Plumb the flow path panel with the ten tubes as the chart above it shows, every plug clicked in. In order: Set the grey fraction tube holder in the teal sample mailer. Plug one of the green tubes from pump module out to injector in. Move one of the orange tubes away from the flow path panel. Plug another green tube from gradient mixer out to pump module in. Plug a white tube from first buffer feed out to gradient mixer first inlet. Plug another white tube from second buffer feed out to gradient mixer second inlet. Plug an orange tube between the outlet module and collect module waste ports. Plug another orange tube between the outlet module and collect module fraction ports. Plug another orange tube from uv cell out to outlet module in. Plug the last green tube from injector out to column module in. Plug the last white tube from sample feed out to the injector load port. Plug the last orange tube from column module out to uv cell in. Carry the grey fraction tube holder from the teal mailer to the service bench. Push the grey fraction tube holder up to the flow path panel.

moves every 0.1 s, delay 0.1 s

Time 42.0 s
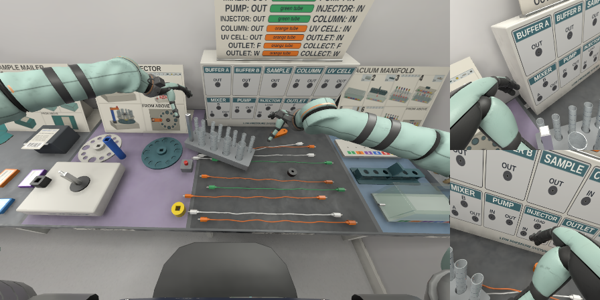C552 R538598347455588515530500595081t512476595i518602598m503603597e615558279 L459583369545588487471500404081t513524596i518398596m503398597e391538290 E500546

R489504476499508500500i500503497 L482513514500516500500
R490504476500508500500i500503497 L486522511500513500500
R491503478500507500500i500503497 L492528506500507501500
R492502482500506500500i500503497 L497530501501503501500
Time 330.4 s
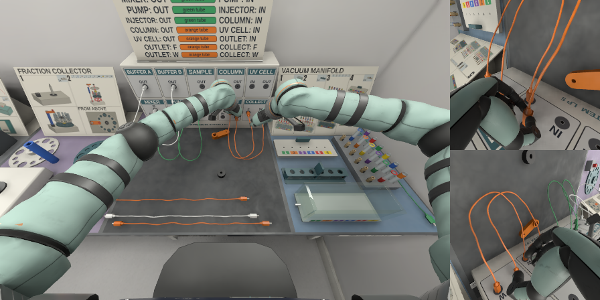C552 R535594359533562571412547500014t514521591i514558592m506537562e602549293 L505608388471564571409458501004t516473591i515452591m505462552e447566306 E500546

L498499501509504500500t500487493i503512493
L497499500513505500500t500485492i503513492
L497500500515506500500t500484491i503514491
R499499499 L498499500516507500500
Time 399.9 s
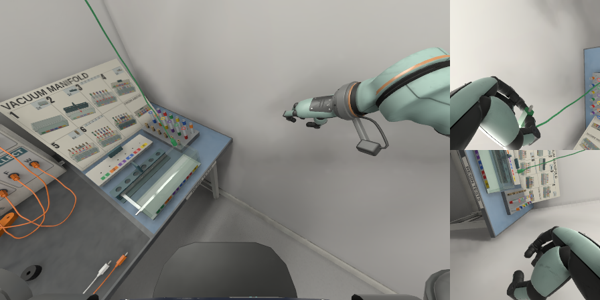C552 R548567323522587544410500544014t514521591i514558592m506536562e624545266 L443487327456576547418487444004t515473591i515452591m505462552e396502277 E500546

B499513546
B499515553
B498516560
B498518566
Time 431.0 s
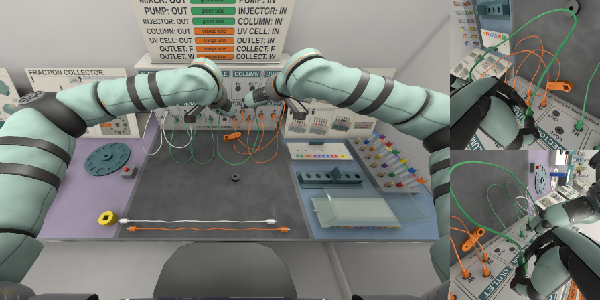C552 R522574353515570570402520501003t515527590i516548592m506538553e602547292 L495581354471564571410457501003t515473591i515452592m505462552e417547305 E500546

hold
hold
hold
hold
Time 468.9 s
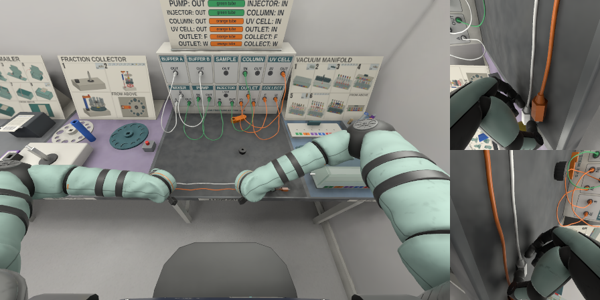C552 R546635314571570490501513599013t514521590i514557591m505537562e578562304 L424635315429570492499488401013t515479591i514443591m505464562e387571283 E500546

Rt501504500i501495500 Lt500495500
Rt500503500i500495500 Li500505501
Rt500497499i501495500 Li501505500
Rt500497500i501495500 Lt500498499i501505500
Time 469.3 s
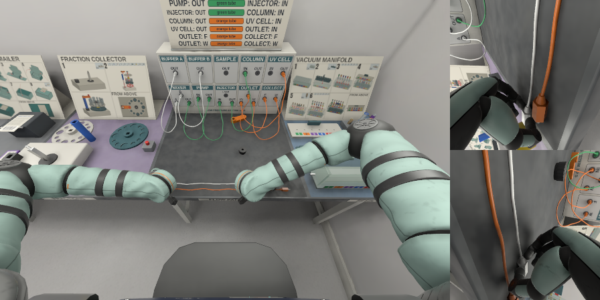C552 R546635314571570490501513599007t514525591i515553591m505537562e578562304 L424635315429570492499488401007t515474591i515447592m505464562e387571283 E500546

Ri501495500 L500500498t500498500i501505500
Ri501495500 Lt500501500i500500501
Ri501495500 Lt500500499i500502499
Ri500496500 Lt501496497i501505497m500500498
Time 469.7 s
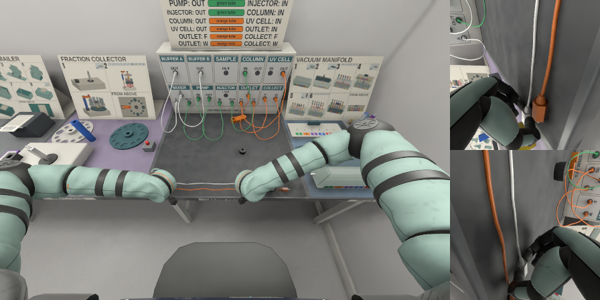C552 R546635314571570490501513599008t514522591i516548591m505537562e578562304 L424635315429570492499488401005t514474591i515449592m506464562e387571283 E500546

Ri500496500 Lt501493496i502507496m500500497
Rt500503499i500499499 Lt501494497i501506497
Rt501507498i501497498m500500498 Lt501493498i501506498m500500497
Rt500509497i501494496m500500497
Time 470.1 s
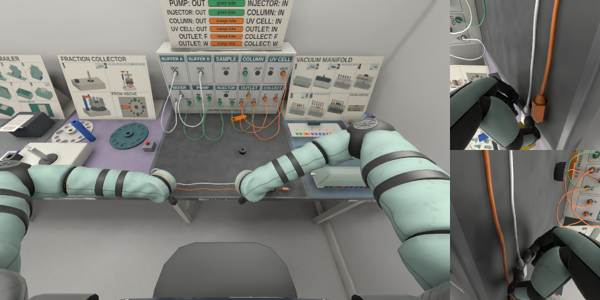C552 R546635314571570490501513599006t514523591i516546591m505537562e578562304 L424635315429570492499487401003t515473590i515451590m506464559e387571283 E500546

Li501506498m500500497
Rt500506497m500500497 Li501507497
Rt500507497i501493497
Ri502492496m500500497 Lt500493497m500500498
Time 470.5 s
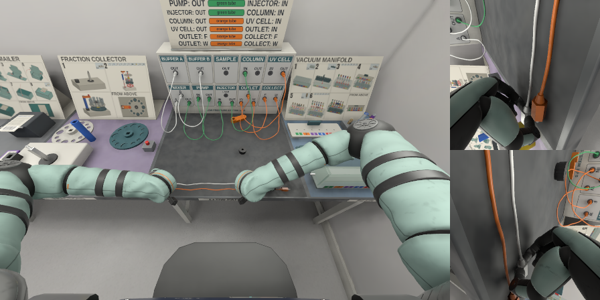C552 R546635314571570490501513599004t515525591i516547591m505537558e578562304 L424635315429570492499487401003t515473590i515451591m506464556e387571283 E500546

hold
Rt501507496m500500498
R500499498m500500498 L500498499m500499498
R499495498 L501493499
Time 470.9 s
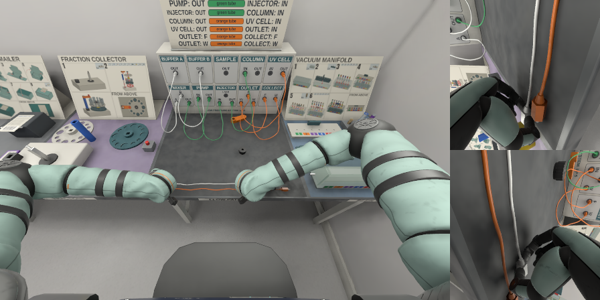C552 R546635314570570490501513599004t515525591i518546592m505537555e578562304 L424635315429570492499487401003t515473590i515451591m506463554e387571283 E500546

R499489499m500500498 L501487499t501494498i501506498
R499484499t500506497i499493496m500501498e501491501 L502484499t501496498i501504499
R499484498t500503498i499495497 L502484499t500497499i500503499
R500490499t500502499i499496498 L502490498m500500501
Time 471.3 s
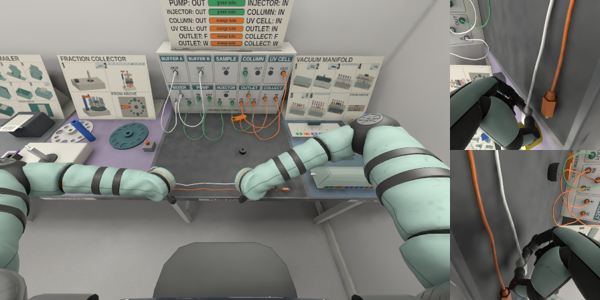C552 R545630314571570490501513599004t515525591i517547592m505538553e578557304 L424631315430570492499487401004t515473590i515451591m506463553e386568283 E500546

Rm500500501 L501496499
Lm500500502
hold
R500498499t500503498i501494497m500500501 L501497499t501496498i501504498
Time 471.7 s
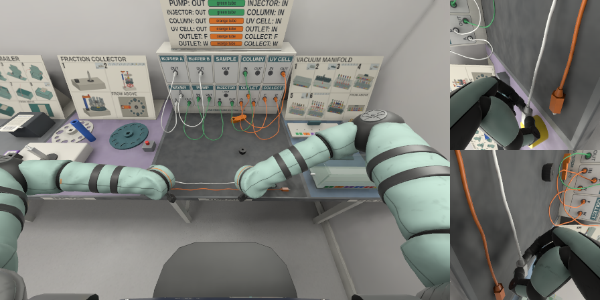C552 R545629314571570490501513599005t515525591i516547592m505538554e578557304 L425629315429570492499487401004t515473591i515451591m506463554e386568284 E500546

R499493499500498500500t500506497i501492496 L504493500500502501500t501494497i501506497
R499486500500495500500m500500499 L507488501499505501500t500493497m500500499
R498476503500491500500 L513479503498508501500i501507497m500500498
R496467505499488500500 L518470505497512502500
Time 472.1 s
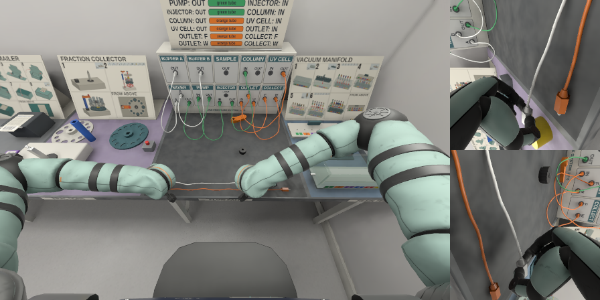C552 R545625315571570493496513599005t515525591i515547592m505538554e580553304 L427626315428570495494486401004t515473590i515451591m506463554e387565285 E500546

R495460506498486500500e518483495 L522464506495514502500
R495456507497485501500t500507496i502491495 L524461507494515502500
R495456508496484501500t500509495i502490494 L524461508493516502500
R494456508495484501500t500510495i502489493 L524461508493516502500
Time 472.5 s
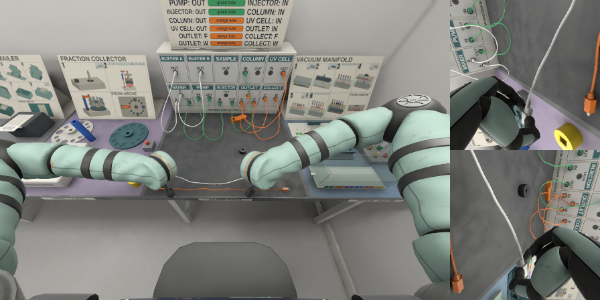C552 R542607318570571506474517595004t515525591i516546592m505538553e588544301 L436610319426567506473478406004t515473591i515451592m506463553e390556290 E500546

R494459508495484501500t500512494i501487492 L524463508493516501500t501492496
R495462509496484501500t501513493i501486491e520496489 L523466509493516501500
R495466509496484501500t501515492i501485489 L524470510493516501500t501491496i502508496
R494469510496484502500i502485489 L525473510493517501500t501489495i502510495
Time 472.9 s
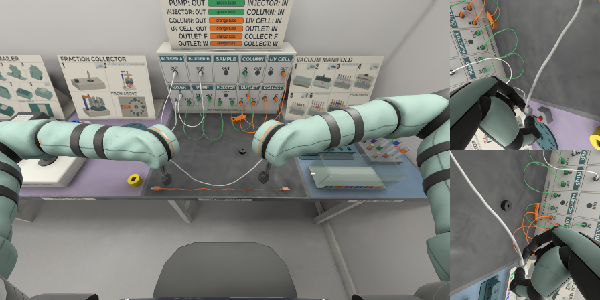C552 R539589324565574519449523583004t514525591i516546592m505538553e596541297 L448594325428567518449466421004t515473591i515451592m506463553e394549294 E500546

R494473512497483502500 L525476511494517500500t501488494i502511494
R494476513498483503500t502515492 L526479513495517500500t501486493i502512493
R494480513499483503500 L527482514497517500500t502485492i503513492
R494484514500483503500 L527485514498517500500t502484491i503514491
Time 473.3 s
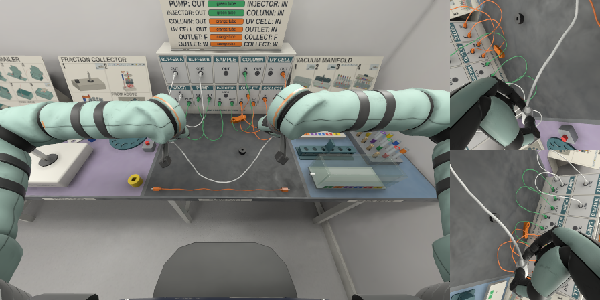C552 R536579330555577532428524566004t514525591i516546592m505538553e602542293 L460585331434569530431460440003t515473591i515451592m506463553e400549298 E500546

R493487515502483503500 L527488514499517500500
R493490515504483502500 L528492515501518500500t501484491e516518508
R493493515505483502500 L528495516502518500500e518521508
R493496516505482502500 L528496516503517500500e518519507
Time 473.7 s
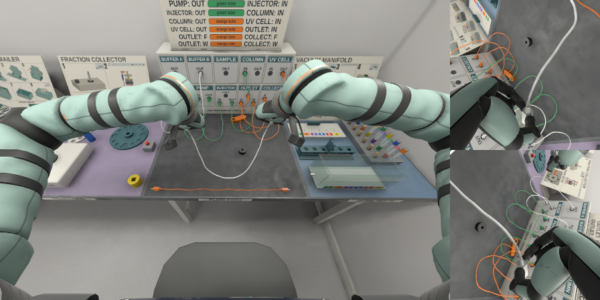C552 R533575337543578546415519549004t515525591i516546592m505538553e604548291 L471581337443569544419460458003t515473591i516451592m506463553e407554301 E500546

R494498516506482502500 L528498516503517501500e518518506
R494498516506483502500 L528498516504517501500
R493499516506483501500 L527499516503517501500
R493499516506483501500e498519499 L527499516503517501500
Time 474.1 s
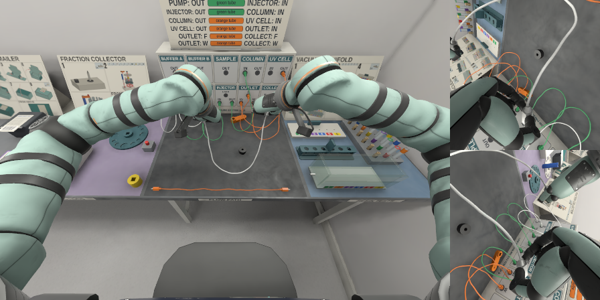C552 R529574345527574561404513526004t515525591i516546592m505538553e606555289 L484580346455566560411460478003t515473591i516451592m506463553e415560304 E500546

R494499515505485501500 L525499515502516501500
R495499513504487500500 L521499513501514502500
R495499509502490500500 L515499509501510501500
R497498505501494500500 L509499505501506500500
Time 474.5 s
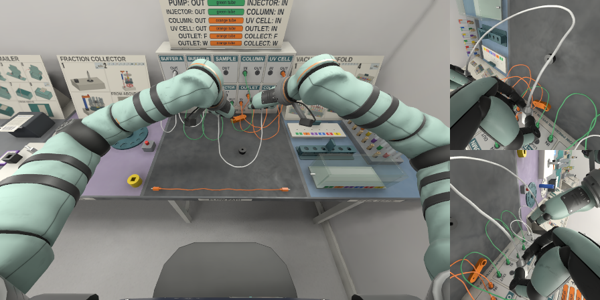C552 R526574352511571570401511504004t515525591i516546592m505538553e605560289 L496581353469564570409458499003t515473591i516451592m506463553e422562305 E500546

R498498501501497500500t501513493i503486491 L504498501t501486492i503513492
Rt501508496i502490494m500500499 L500498499500501500500t500491495i501509495
Rt500506497i501492495 Lt500493496i501507496
Ri502492495
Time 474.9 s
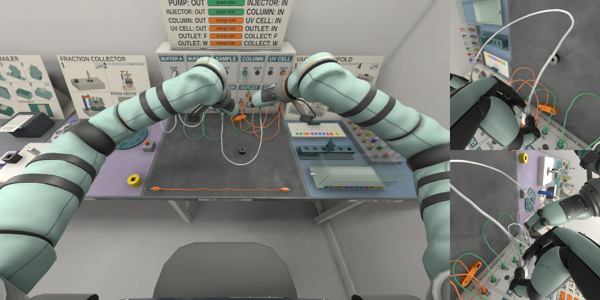C552 R526574353509570571401511501004t515525591i515546592m505538552e605560289 L497580354471564571409458501003t515473591i515451592m506463553e423563305 E500546

hold
Li501506497
hold
L498499498
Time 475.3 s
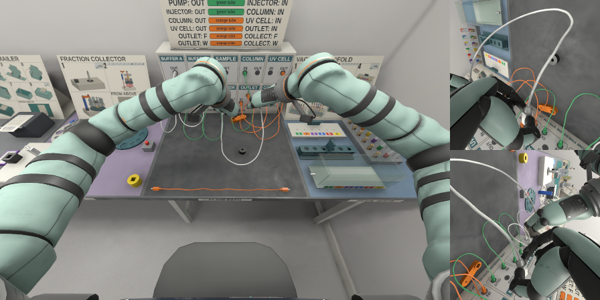C552 R526574353509570571401511501004t514525591i517546592m505538552e605560289 L497581354471564571409458501004t515473591i515451591m506463553e423563305 E500546

hold
hold
L499498499
hold
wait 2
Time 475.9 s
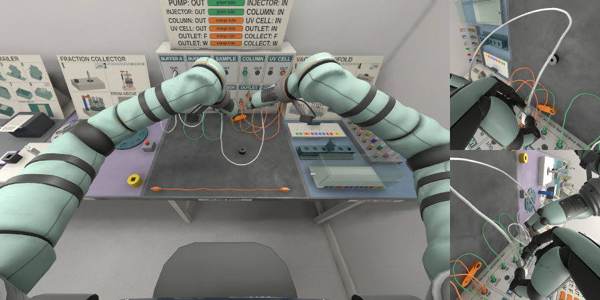C552 R526574353509570571401511501004t514525591i518546592m505538552e605560289 L497581354471564571409458501004t515473591i515451591m506463553e423563305 E500546

B501500500
B508500500
B521500499
B534501499
Rt502506497 B544501499
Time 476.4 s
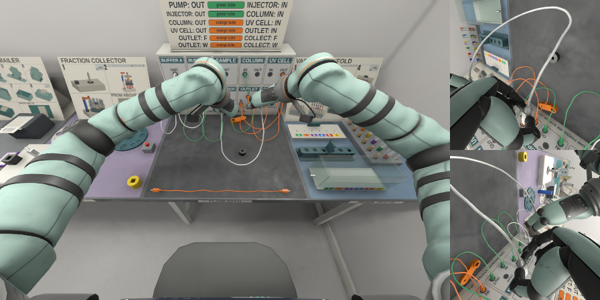C551 R526573355509569571401511501004t514525591i518546592m505538552e604561295 L497580355471563572409458501004t515473591i515451591m506463553e423563311 E500546

B549500499
B548500498
B542501498
B531501499
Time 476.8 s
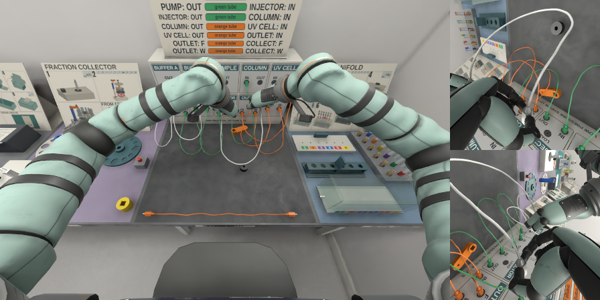C552 R526575353509571570401511501004t516525591i518546592m505538552e605560289 L497581353471565571409458502004t515473591i515451591m506463553e423562305 E500546

B517500500
hold
hold
hold
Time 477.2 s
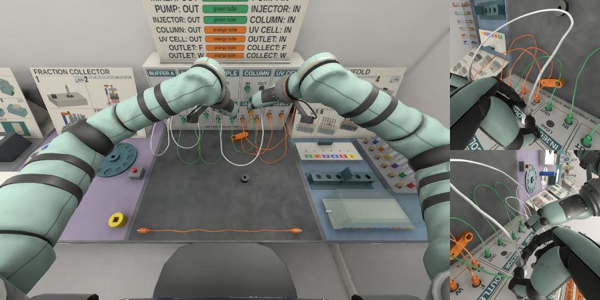C552 R526573352509570571401511501004t516525591i518546592m505538552e605560289 L497580353471564571409458501004t515473591i515451591m506463553e422562305 E500546

hold
hold
hold
hold
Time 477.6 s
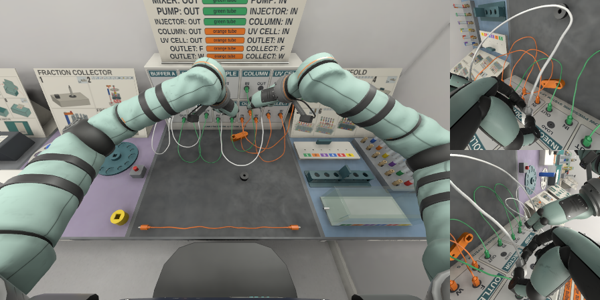C552 R526574353509570571401511501004t516525591i518546592m505538552e605560289 L497581354471564571409458501004t515473591i515451591m506463553e423563305 E500546

hold
hold
hold
hold
